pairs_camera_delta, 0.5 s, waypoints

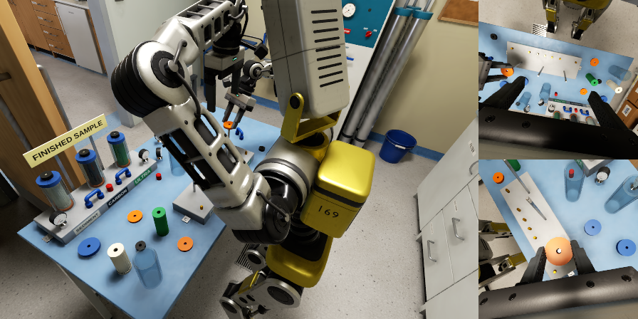R -36 -142 938, -42 85 32, -67 -53 52, 43. L -41 -164 648, -8 75 66, -47 55 -69, 110. Base. Camera 717, 8 -75 -66

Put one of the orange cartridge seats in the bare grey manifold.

R: position x=-1 y=+7 z=+6 grip=-10 | L: position x=+0 y=+0 z=+0 | base forward=+0 left=+0 turn_left=+0.0
